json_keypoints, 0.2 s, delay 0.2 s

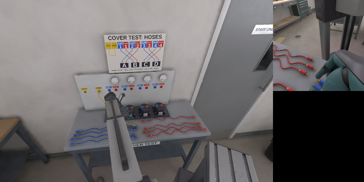R 321 -505 972, -36 -54 -76, -68 71 -18, 8, tips 15 28 122, 15 67 123, 6 36 87, -8 31 78, -19 32 71. Base. Head -64 35. Camera -9 90 1696, 35 -74 -58, -90 -43 0
{"arm": {"points": [364.1, -440.7, 1063.1, 330.4, -515.3, 974.3, 311.1, -495.5, 969.3], "thumb": [15.2, 28.3, 121.7], "index": [15.2, 66.6, 122.8], "middle": [6.3, 36.1, 86.7], "ring": [-8.4, 31.4, 77.8], "little": [-18.7, 32.4, 71.0]}, "base": [0.0, 0.0, 0.000], "head": [-1.123, 0.615]}

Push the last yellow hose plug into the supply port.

{"arm": {"points": [393.3, -429.0, 1011.9, 354.8, -499.6, 921.8, 336.4, -479.3, 918.0], "thumb": [15.3, 28.0, 121.9], "index": [15.1, 65.9, 122.8], "middle": [6.2, 36.1, 86.5], "ring": [-8.5, 31.3, 77.7], "little": [-18.1, 32.6, 71.1]}, "base": [-0.2, 0.0, 0.000]}
